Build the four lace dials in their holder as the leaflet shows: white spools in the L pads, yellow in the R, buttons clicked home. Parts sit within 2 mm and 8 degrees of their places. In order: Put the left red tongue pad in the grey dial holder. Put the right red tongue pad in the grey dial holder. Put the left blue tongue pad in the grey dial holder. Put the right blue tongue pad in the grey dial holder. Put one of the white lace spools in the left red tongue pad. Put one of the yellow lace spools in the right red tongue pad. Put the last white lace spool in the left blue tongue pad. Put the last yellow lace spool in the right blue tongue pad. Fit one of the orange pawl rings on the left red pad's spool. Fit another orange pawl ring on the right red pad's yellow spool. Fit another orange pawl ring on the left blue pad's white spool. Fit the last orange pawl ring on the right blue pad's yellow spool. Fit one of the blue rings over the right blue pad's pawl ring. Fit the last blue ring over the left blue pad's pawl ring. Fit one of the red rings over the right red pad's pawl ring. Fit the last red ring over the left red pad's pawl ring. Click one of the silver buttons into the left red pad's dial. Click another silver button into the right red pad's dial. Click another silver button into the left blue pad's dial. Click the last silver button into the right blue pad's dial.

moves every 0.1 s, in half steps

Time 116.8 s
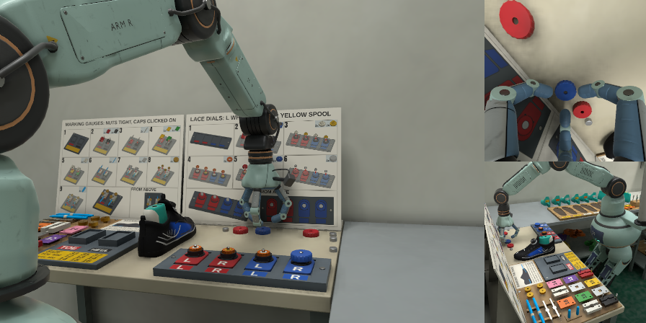C506 R510563476500600500402500478042t500471632i525515632m474515633e476455409

R498522500
R500522500
R500516500
R500512500
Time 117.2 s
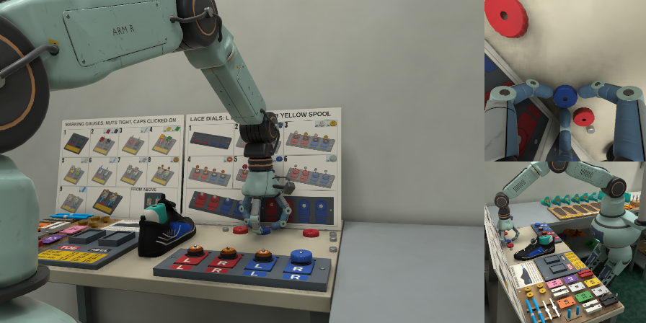C506 R510567476500600500402500478042t500471632i525515632m474515633e476457410

hold
hold
hold
Rt500505501i496497501m505497500
hold
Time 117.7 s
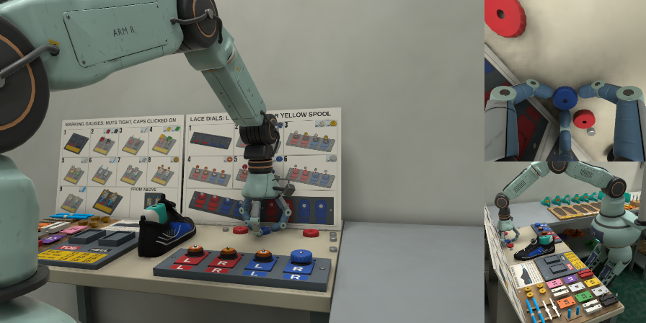C506 R510568476500600500402500478041t500472632i525514632m475514633e476458410

Rt500505500i496497500
Rt500499500i499500500
Rt500500499i497498498m503498498
Rt500503497i494497496m506497496
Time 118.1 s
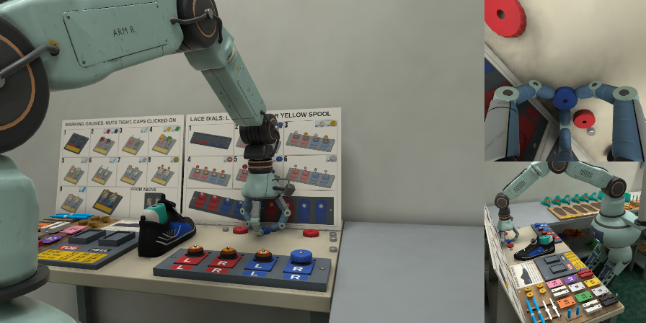C506 R510568476500600500402500478035t500474633i522513633m478512633e476458410

Rt500505497i492495495m508496495
R500492500i493496496m507496496
R501482496m506497497
R500472482
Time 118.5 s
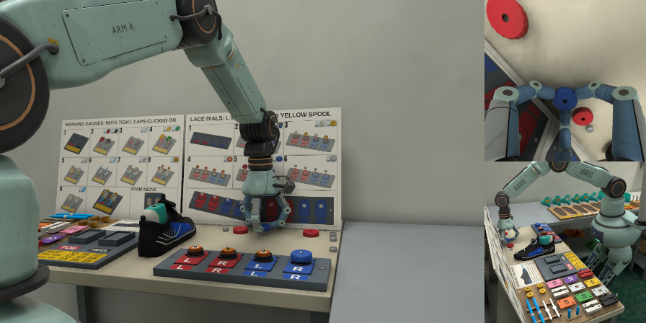C506 R510566475500600500402500478033t500475632i521512632m479512632e476456410

R497466466
R496468440
R496472419
R496478409
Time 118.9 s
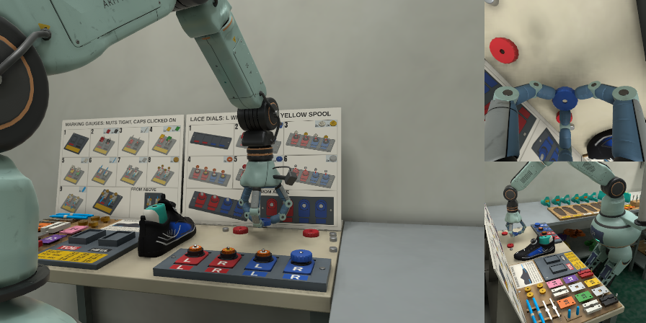C506 R509559461501600501402501478033t500475632i521512632m479512632e475443403

R496484407
R496488407
R496490407
R495490405
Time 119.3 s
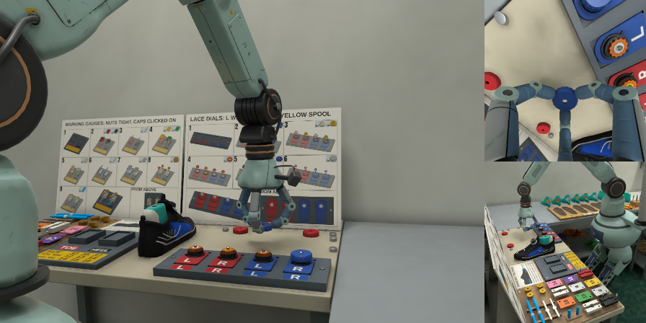C506 R508556440501600501402501478033t500475632i521512632m479512632e474430393

R496490407
R497494413
R497498425
R497500444
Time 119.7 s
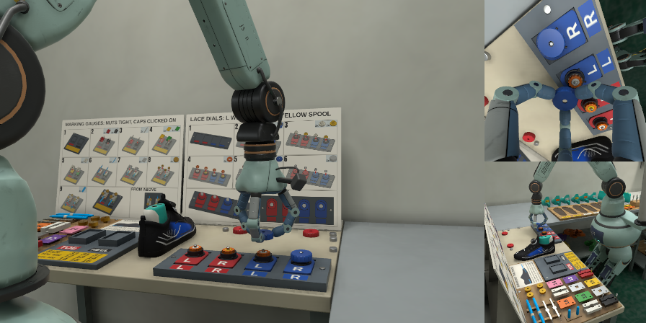C506 R508555422500600501402501478033t500475632i521512632m479512632e474422384

R498504460
R500512478
R501516494
R500510500
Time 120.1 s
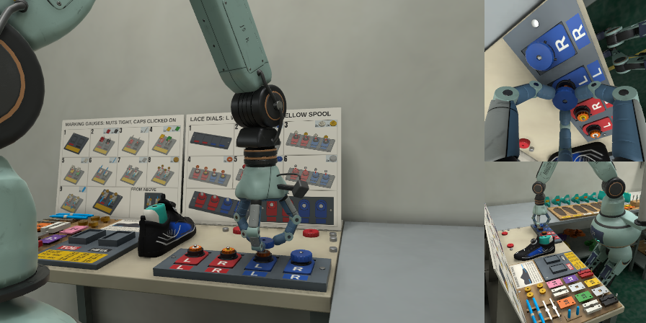C506 R508557418500600500402500478033t500475632i521512632m479512632e475421383

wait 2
R500500500
R500502500
R498506500m505496498
R498508500
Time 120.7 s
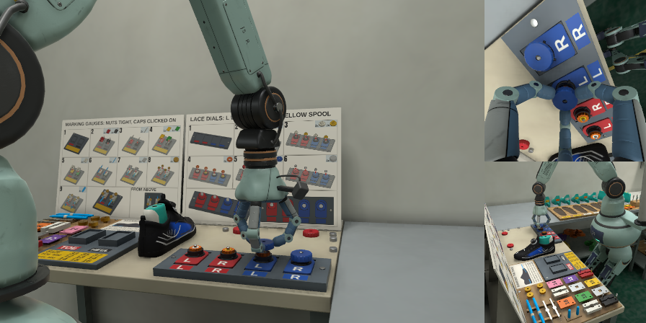C506 R507558418500600500402500478033t500475632i521512632m479512632e475422383

R500508500
R500510500
R500510500
R500510500
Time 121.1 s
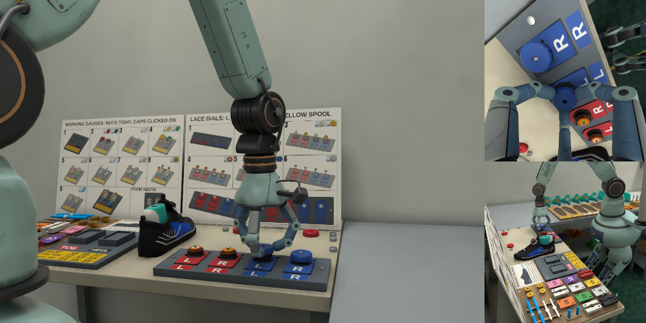C506 R507560418500600500402500478033t500475632i521512632m478511632e476423384

R500512500
R500510500
hold
Ri495496498m507497497
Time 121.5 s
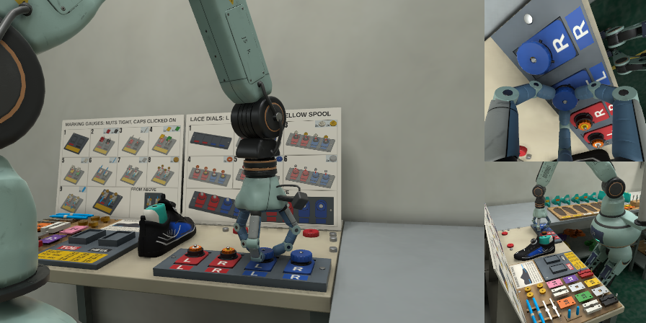C506 R507562418500600500402500478033t500475632i521512632m478511632e476424385

hold
hold
hold
hold
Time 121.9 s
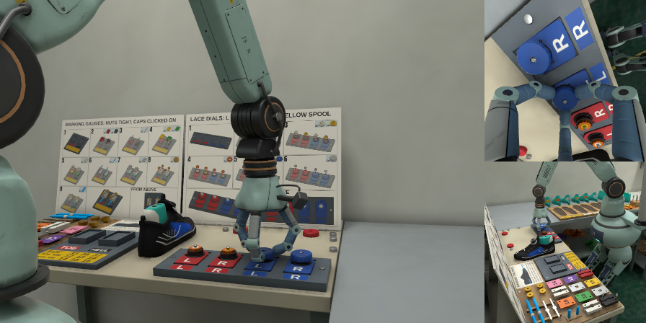C506 R507562418500600500402500478033t500475632i522512632m479512632e476424385

hold
R500502500
Rt500503499i495497498m504497498
Rt500501499i498499499m502499499
Rt500499500i501500500m499501500
Rt500497500i503502500m497502500
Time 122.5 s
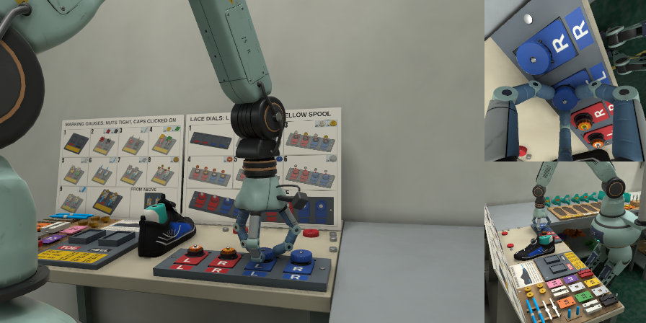C506 R507562418500600500402500478035t500474632i523512632m478512632e476424385

Rt500496500i503502500m497502500
Rt500497500
Rm498501500
hold
R500498500t500500501i500501500m499501500
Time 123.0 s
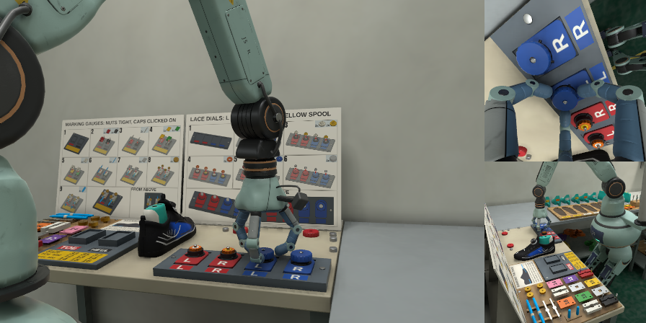C506 R507562418500600500402500478042t500470632i525514632m475514632e476424385

R500490500
R503478504
R511468514
R520464531
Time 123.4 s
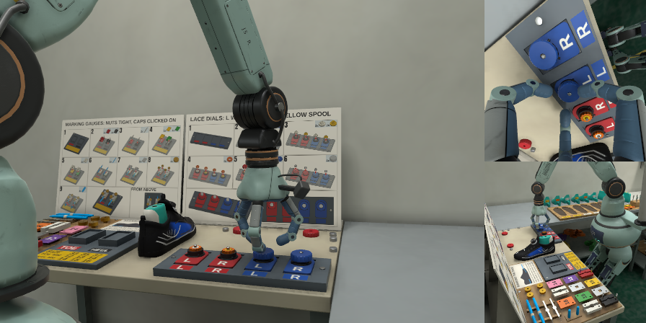C506 R509557420500600500402500478042t500471633i525514632m475515632e475422384

R533476555
R546492577
R552506586
R551512584
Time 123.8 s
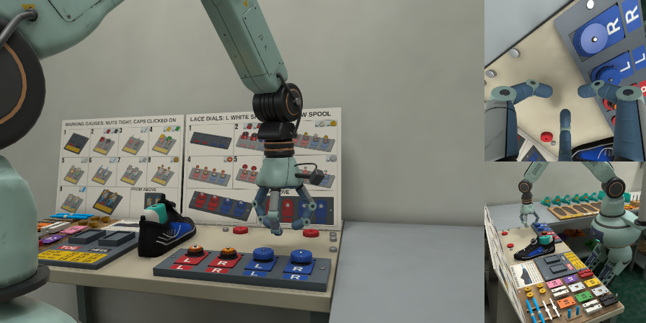C506 R519555436500600500402500478042t500471633i525514632m475515632e478429389

R551514584
R551516582
R551518584
R551518582
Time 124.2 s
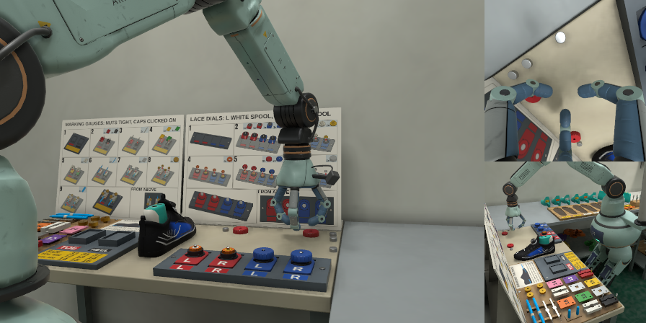C506 R530559455500600499402500478042t500471633i525514632m475515632e485444398

R545516571502498500500
R536514558
R525512542
R518510527
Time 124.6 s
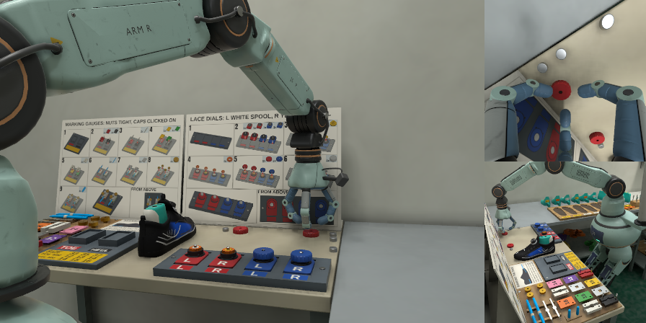C506 R537562466500600500403500477042t500471633i525514632m475515632e489460404

R509506515
hold
hold
hold
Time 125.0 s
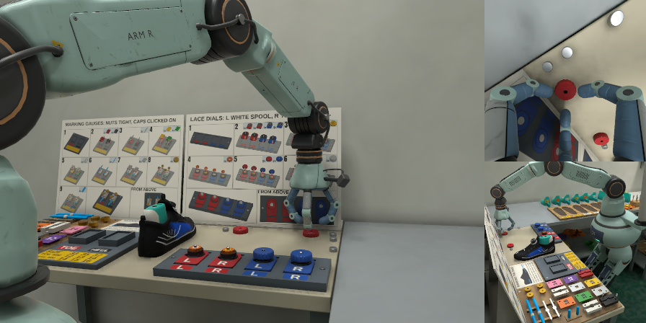C506 R538562467500600500403500477042t500471633i525514632m475515632e490463404

R500508500
R500516500
R500520500
R500520500
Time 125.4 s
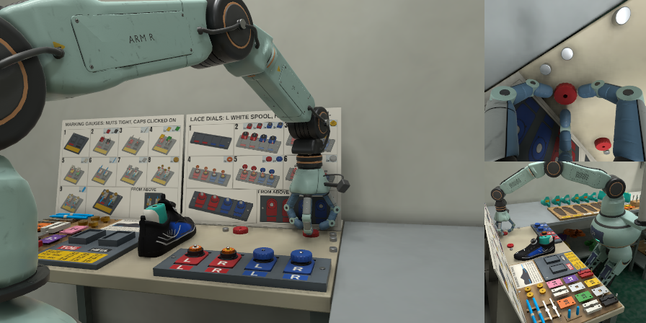C506 R538566467500600500403500477042t500471633i525514632m475515632e490464405

R500518500
R500512500
R500506500
hold
